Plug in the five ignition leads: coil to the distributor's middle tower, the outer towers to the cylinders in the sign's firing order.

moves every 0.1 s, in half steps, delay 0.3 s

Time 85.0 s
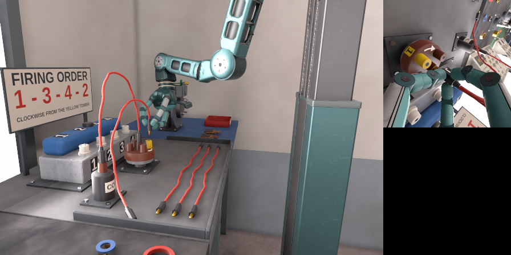C513 R467546469472563427457424451012t500489650i513507651m486508651e527498462

R492518501i487498494m514496493
R492522501i487498494m514496493
R496514502i487498494m514496493
R498508502i487498494m514496493
R500506502502500502500i487499495m514496493
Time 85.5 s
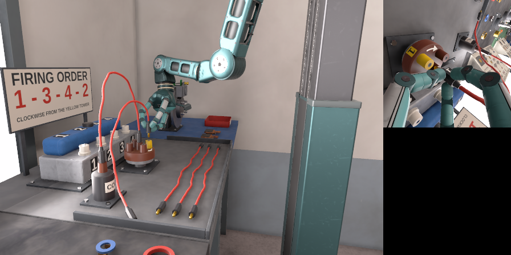C513 R466549470472563427457424451012t500488651i513507651m486508651e526497463

R500508500i487499495m514496493
R502510498i486498494m514496493
R500510498i486498494m515496492
R500508500i486498494m515495492
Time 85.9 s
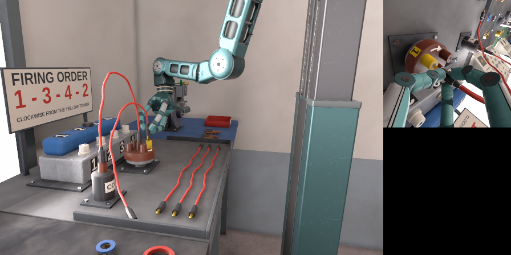C513 R466551470472563427458424450012t500488651i513507651m486508651e526497463

R498504500506500497500i486498494m515495492
R498502498519500492500i486498494m514496493
R498500496527502488500i487498494m514496493
R498498496529500488500i486498494m513497494
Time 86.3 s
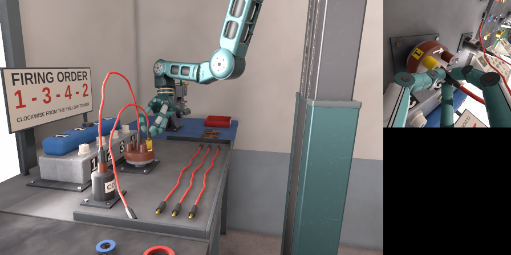C513 R466552470473564428458425449012t500488651i513508651m486508651e526497462

R500498498531500487500t500505497i490494495m509495496
R500498498531500487500
R500500498531500487500
R500500498531500487500t500501499
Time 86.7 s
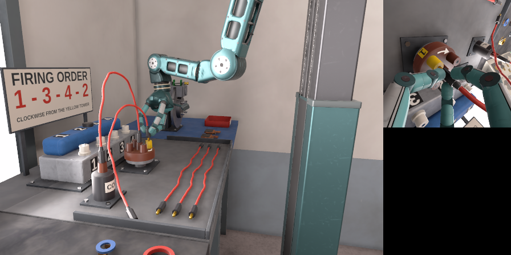C513 R465552470478579443452441435012t500489650i513507651m486508651e527498459

R500500498525500490500
hold
hold
hold
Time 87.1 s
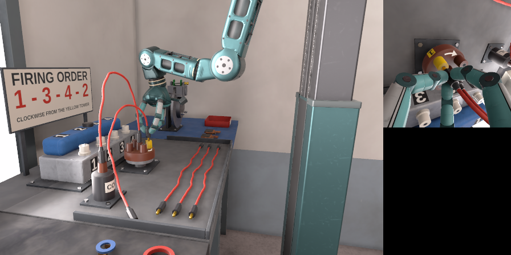C513 R466552470485591461448459425009t500493648i513507651m485508651e526498456

Rt500501500i489494494m511494494
Rt500505497i483490490m517490490
R502502500500500498500t500507496i481489488m519489488
Ri481489488m519489488
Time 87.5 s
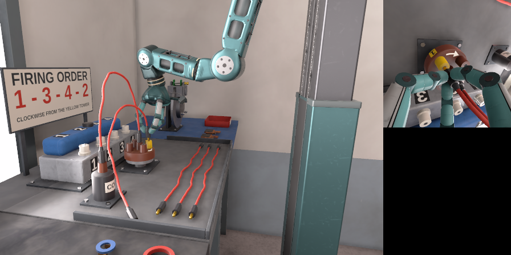C513 R466552470485591462448460425009t500493648i512507651m485508651e526498456

R502504500
R500508500t500502499m520489488
R502512500i481489488
R502516500
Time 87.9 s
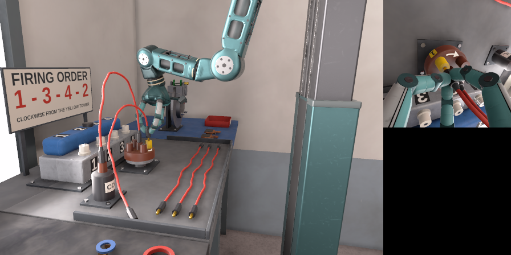C513 R466552470486591462448460424005t500497645i512507650m486508650e526498456

R502520498
hold
hold
Ri481490488
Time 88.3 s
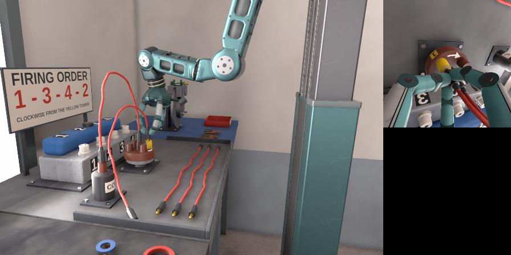C513 R466553470486591462448460425005t500498645i511507650m486508650e526498456

Rt500508495i473485479m528484480
R500504498t500518485i462479462m539478463
R500502498t500511492i473485480m527485481
R500500500t500501500i495497498m505497498
R502498500t500497502i501500500m499501500
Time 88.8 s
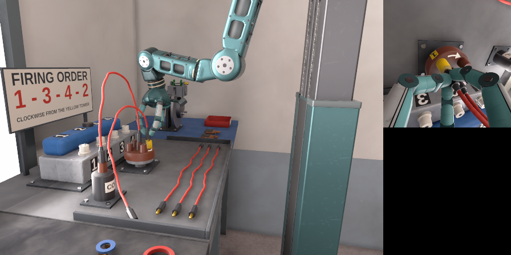C513 R466553470486591462448460425003t500499644i511506650m487508650e526498456

R500498500t500496501i501501500m498501500
R498496498504496500500t500496501i501501500m498501500
R495488494510486501500t500496501i502501500m498501500
R491482489516478503500t500490503i505503500m495503500
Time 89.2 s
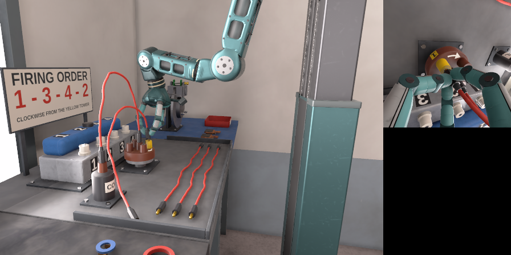C513 R466553470486591462448461425007t500498645i513507651m484509651e526498456

R491480487518474504500t500487505i507504501m494503501
R493484489516478503500t500494506i499500502m501499502
R496492496508488501500t500497504m507496501
R500500500502496500500t500501502i497498501m509495501
